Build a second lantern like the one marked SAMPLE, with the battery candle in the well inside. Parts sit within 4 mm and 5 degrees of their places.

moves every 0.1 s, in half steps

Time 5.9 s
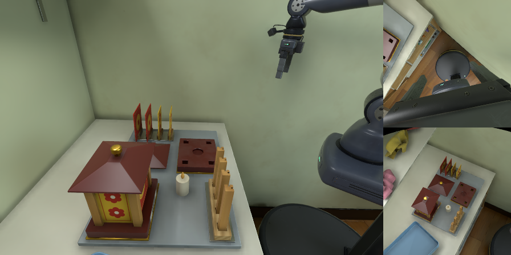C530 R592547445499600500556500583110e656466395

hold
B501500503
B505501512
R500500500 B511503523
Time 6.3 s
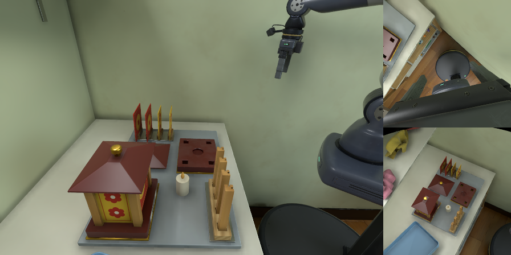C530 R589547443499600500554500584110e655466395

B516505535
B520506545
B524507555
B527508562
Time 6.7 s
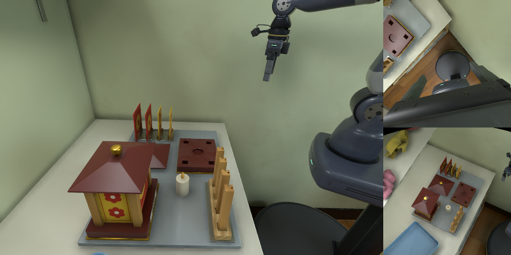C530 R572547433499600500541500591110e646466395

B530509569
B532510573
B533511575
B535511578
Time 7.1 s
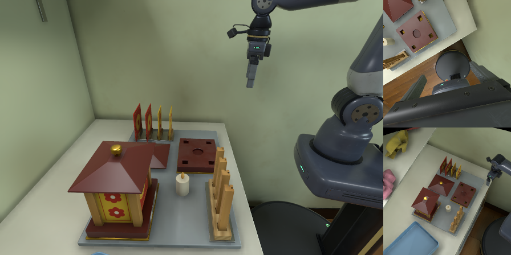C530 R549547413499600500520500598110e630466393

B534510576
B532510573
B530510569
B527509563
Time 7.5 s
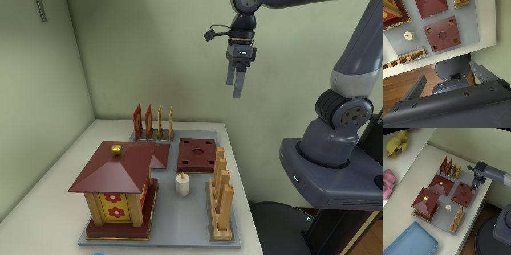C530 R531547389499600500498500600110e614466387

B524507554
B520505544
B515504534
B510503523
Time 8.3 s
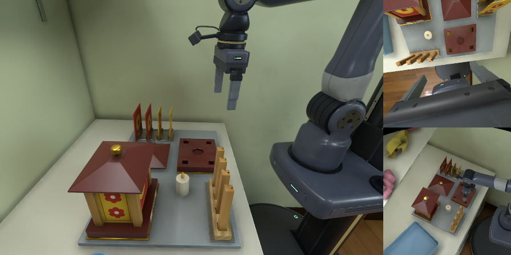C530 R523547373499600500484500599110e605466381

hold
R492512494500494500460
R482528487500486500460
R472544480500478500460
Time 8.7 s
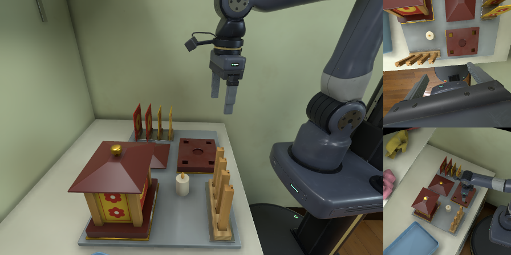C530 R521551371499600500477500597093e602466381

R466556474500470500460
R463562471500464500500
R463560471500462500500
R463558471500462500500
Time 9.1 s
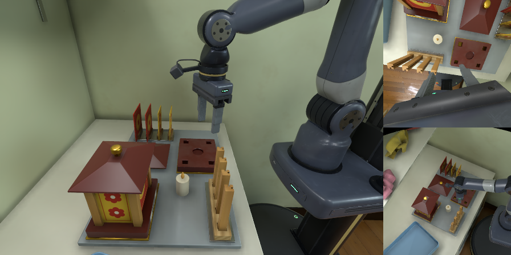C530 R512565364500600500452500587057e588468378

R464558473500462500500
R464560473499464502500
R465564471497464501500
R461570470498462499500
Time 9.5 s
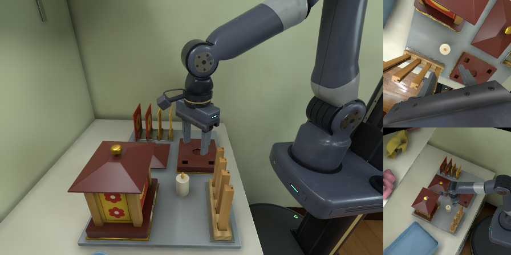C530 R504579357500600500429500570057e574472374

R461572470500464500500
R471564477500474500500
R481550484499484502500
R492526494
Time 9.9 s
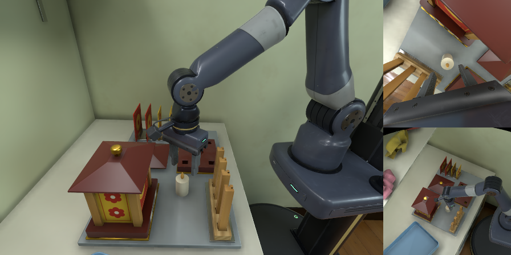C530 R498592353500600500418500557057e562479369

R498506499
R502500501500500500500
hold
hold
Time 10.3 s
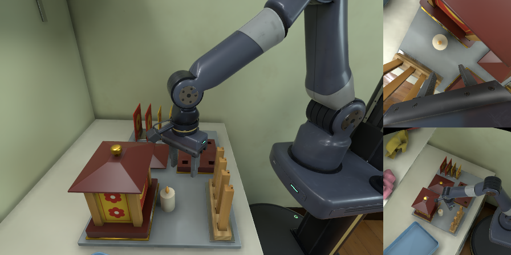C530 R498592352500600500418500557057e561480369

hold
R497496496499508502500
R492496489500520504500
R486496479498536508500
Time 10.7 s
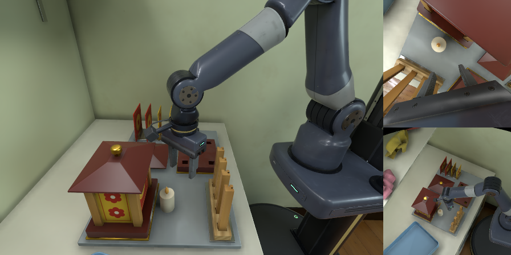C530 R497592351498600500424498565057e561480369

R480496472496548512500
R478496471496558512500
R478496471495562511500
R478498469492562512500
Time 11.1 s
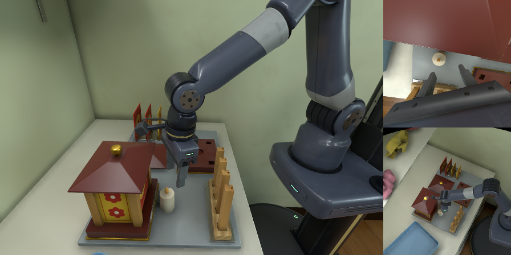C530 R492591344489599499460497591057e561480366

R478498469492560512500
R481502475493546510500
R487504482494530508500
R495502491496516504500
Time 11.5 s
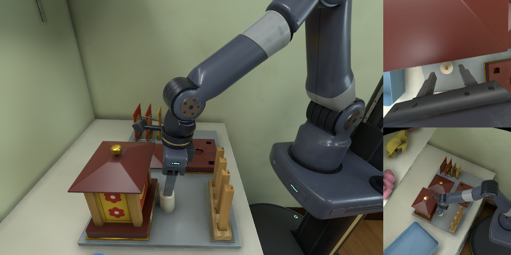C530 R488592339483598498490500599057e560482363

R499500497
hold
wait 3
R503498504
hold
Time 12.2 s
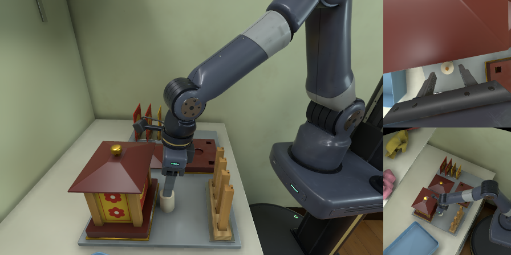C530 R488592339482598498490500600057e560482363

hold
R502498501
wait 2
R497514501
R493530501499500502500
R495540502
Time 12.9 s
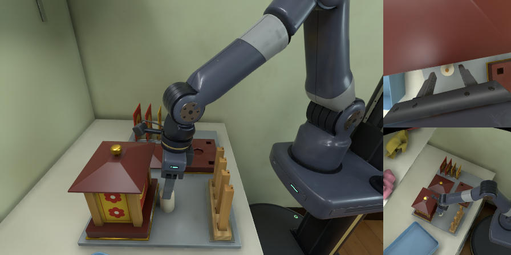C530 R487595339482598498490500600057e558483363

R499544502
R502538501
R502530501
R502520501
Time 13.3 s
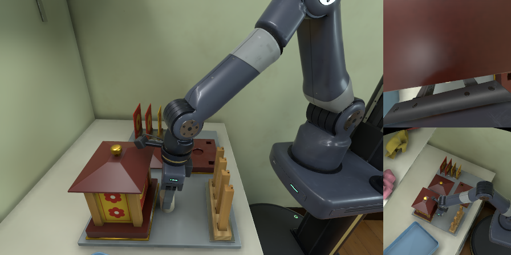C530 R487604339482598498490500600057e554487361

R501512503
hold
hold
R502498501500500500460
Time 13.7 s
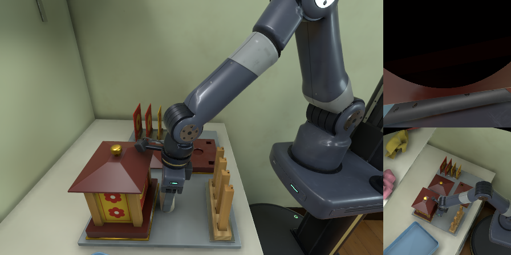C530 R487606339482598498490500600057e553487361

R502498501500500500460
R500498500500500500460
R500498500500500500460
R502498501500500500463
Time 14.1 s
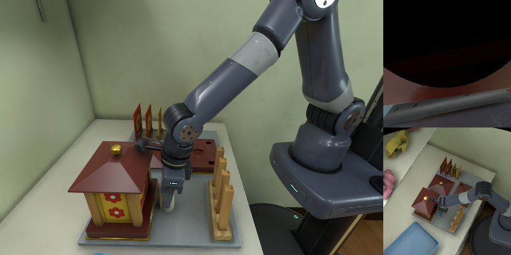C530 R487606338482598498490500600036e553487361

hold
hold
hold
R501488503
R501474503
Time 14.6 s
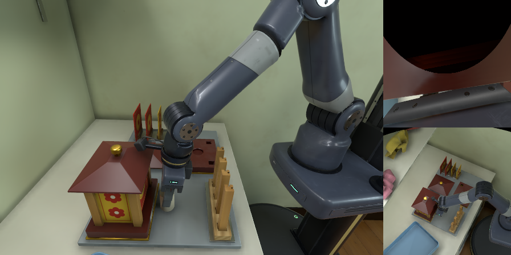C530 R487604339482598498490500600036e553487361

R502458501
R504450504
R512456526500494500500
R522466551500488500500
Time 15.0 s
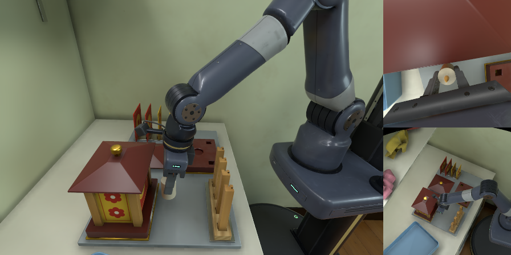C530 R488595342482598498487500599036e558482364

R532476576500482500500
R539486593501476498500
R544492600501472498500
R542496599500470500500
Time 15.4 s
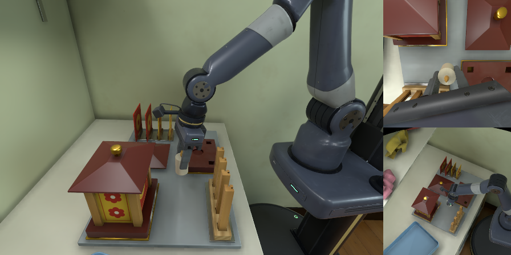C530 R497592362483598494469500595036e566476374

R542498599500470500500
R542502599503470499500
R541506596502472501500
R541512594500474500500
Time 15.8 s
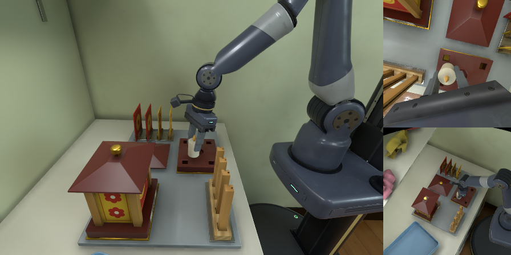C530 R506593384484598491449500586036e572473383

R532518576500480500500
R521520548502488501500
R511512523503494499500
hold
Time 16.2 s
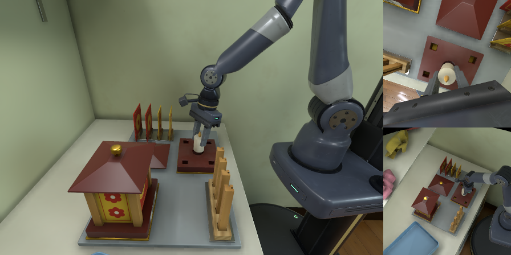C530 R509596393485598490442499582036e571474389

R500500500
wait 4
R500500500
hold
hold
R500498500
hold
R500502500
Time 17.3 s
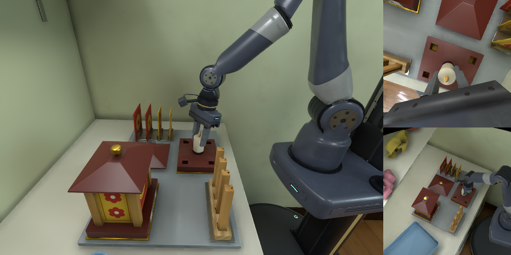C530 R509596393485598490442499582036e571474389

R497506501
R496510503
R499514502
R502514501
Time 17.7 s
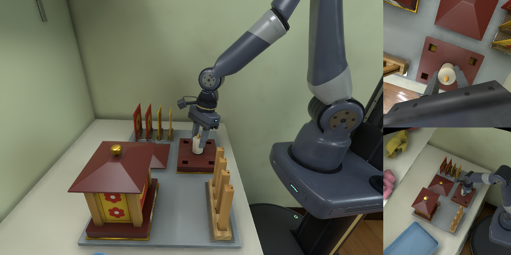C530 R508599393485598490442499582036e569475389

R502510501
R502506501
hold
R500500500
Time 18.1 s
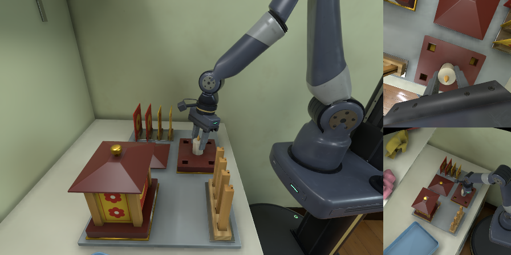C530 R508600393485598490442499582036e568476389

R500500500
hold
R502500501500500500510
hold
hold
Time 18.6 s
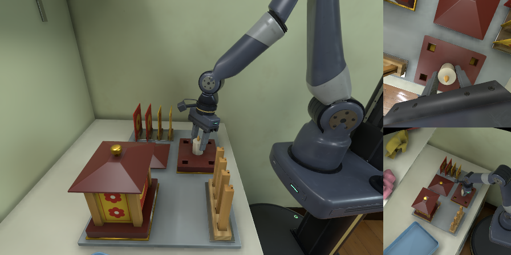C530 R509601393485598490442499582046e567476389

hold
R500492500500500500506
R500478500
R502460501
